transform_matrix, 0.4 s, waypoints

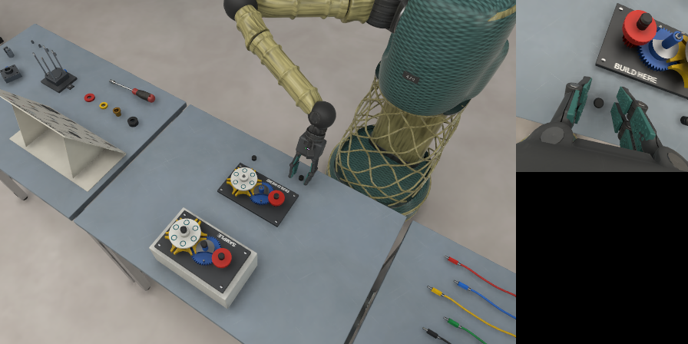R 685 -99 37, 43 8 -90, 18 -98 0, 46. Camera 1325 259 1173, -41 -35 -84, -65 76 0
matrix: 0.884 0.182 0.431 0.685 0.166 -0.983 0.076 -0.099 0.438 0.004 -0.899 0.037; gripper: 0.046

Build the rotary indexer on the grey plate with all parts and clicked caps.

matrix: 0.883 0.183 0.432 0.687 0.166 -0.983 0.077 -0.098 0.439 0.003 -0.899 0.027
